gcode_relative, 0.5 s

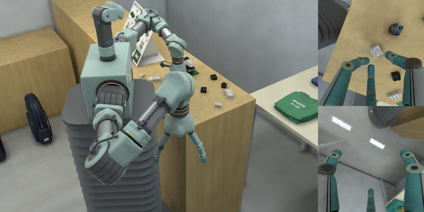R 278 -443 1290, 0 0 -100, 89 46 0, 142, tips 0 -82 147, 71 41 147, -71 41 147. L 316 320 1021, 0 0 -100, -5 100 0, 30, tips 0 45 147, 11 -6 147, -10 -6 146. Base. Camera 239 -1233 2048, -2 80 -59, 100 -2 -5

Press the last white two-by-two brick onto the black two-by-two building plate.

T1 G91 G1 X-0.1 Y0.7 Z0.2
T2 G91 G1 X-0.8 Y0.9 Z-11.0 A0.3 B-0.2 C-1.0 S30.2
